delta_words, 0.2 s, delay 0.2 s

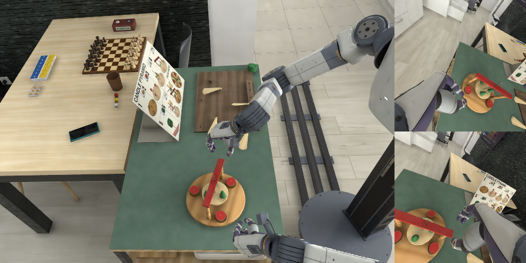R 9 866 632, -2 100 -6, -88 2 47, 44, tips 15 17 125, 24 76 125, 7 76 125, -10 40 65, -22 40 58. L 64 891 375, 0 57 82, 87 -41 28, 0, tips 15 -37 124, 16 -57 126, 6 -44 74, -10 -40 66, -22 -39 59. Base. Camera 1084, -7 77 64, 100 9 0

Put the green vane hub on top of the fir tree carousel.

R right 41 away 104 tipnear 6 cw 14 tipleft 2 open 1t500499500i500500500m500500500r500500501l501500501 L right 0t500500500i500500500m500500500r500500500l500500500 B500500500
